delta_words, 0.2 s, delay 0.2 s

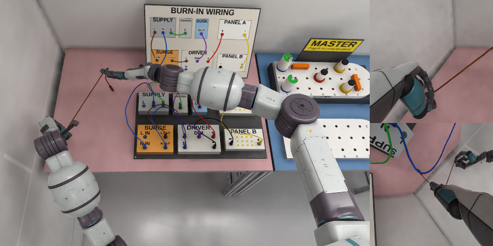R -162 927 725, -41 2 91, -81 46 -38, 32, tips 72 128 91, 37 177 120, 6 183 133. L -420 1105 448, 16 96 22, 81 0 -59, 0, tips 26 -49 134, 29 -67 136, 9 -56 78. Base. Camera 1201, 7 91 41, 100 -7 0

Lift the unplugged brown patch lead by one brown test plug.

R right 2 up 3 away 4 cw 1 close 3t500500500i500501499m499495505 L right 10 up 7 away 13 tipaway 0 open 1t501484492i501515491m500500500 B500500500
